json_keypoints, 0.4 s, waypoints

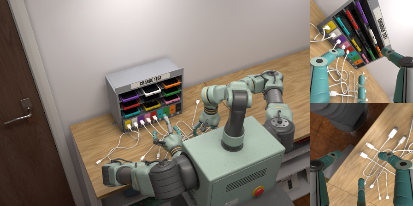R 372 -155 87, 0 0 -100, 99 15 0, 97, tips 0 -61 146, 47 27 147, -47 27 147. L 464 21 137, 99 -14 -1, 1 0 100, 97, tips 0 60 147, 47 -27 147, -48 -27 147. Base. Camera -544 495 1253, 69 -30 -66, -42 -91 -3
{"right": {"points": [372.3, -155.5, 206.9, 314.1, -164.5, 87.1, 429.6, -146.5, 86.7], "thumb": [0.0, -60.7, 146.5], "index": [46.6, 27.1, 146.6], "middle": [-47.5, 27.3, 146.8]}, "left": {"points": [345.0, 37.6, 137.4, 464.2, 20.9, 195.3, 463.5, 20.7, 78.2], "thumb": [0.0, 60.3, 146.5], "index": [47.1, -27.0, 146.7], "middle": [-47.7, -27.3, 146.9]}, "base": [0.0, 0.0, 0.000]}

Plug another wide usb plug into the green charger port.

{"right": {"points": [372.6, -156.0, 192.9, 329.4, -162.7, 73.0, 415.2, -149.3, 72.7], "thumb": [0.0, -47.9, 146.5], "index": [30.6, 17.8, 136.3], "middle": [-31.8, 18.2, 137.6]}, "left": {"points": [345.1, 37.6, 137.4, 464.1, 20.9, 180.1, 463.6, 20.7, 93.3], "thumb": [0.0, 47.4, 146.5], "index": [30.8, -17.7, 146.8], "middle": [-31.5, -18.0, 146.9]}}
